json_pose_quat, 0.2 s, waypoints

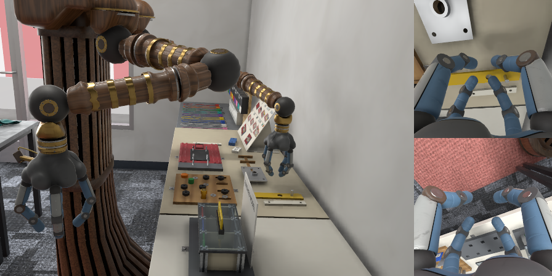R 48 -721 198, 0 0 -100, 94 34 0, 60, tips 0 -40 179, 40 0 179, 0 40 179, -40 0 179. L 723 -71 90, -1 0 -100, 78 63 -1, 43, tips 0 34 179, 28 0 179, 0 -28 179, -29 0 179. Base. Camera 349 -1459 644, 5 96 -29, 100 -3 5
{"right": {"position": [0.048, -0.721, 0.198], "rotation": [0.000, 0.573, 0.820, 0.000], "gripper": 0.060, "thumb": [0.000, -0.040, 0.179], "index": [0.040, 0.000, 0.179], "middle": [0.000, 0.040, 0.179], "ring": [-0.040, 0.000, 0.179]}, "left": {"position": [0.723, -0.071, 0.090], "rotation": [0.007, -0.431, -0.902, 0.001], "gripper": 0.043, "thumb": [0.000, 0.034, 0.179], "index": [0.028, 0.000, 0.179], "middle": [0.000, -0.028, 0.179], "ring": [-0.029, 0.000, 0.179]}, "base": [0.000, 0.000, 0.000]}

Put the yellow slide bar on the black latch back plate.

{"right": {"rotation": [0.000, 0.573, 0.820, 0.001], "thumb": [0.000, -0.039, 0.179]}, "left": {"position": [0.758, -0.108, 0.089], "rotation": [-0.001, -0.406, -0.914, 0.000], "gripper": 0.028, "thumb": [0.000, 0.026, 0.178], "index": [0.020, 0.000, 0.177], "middle": [0.000, -0.020, 0.177], "ring": [-0.021, 0.000, 0.177]}}
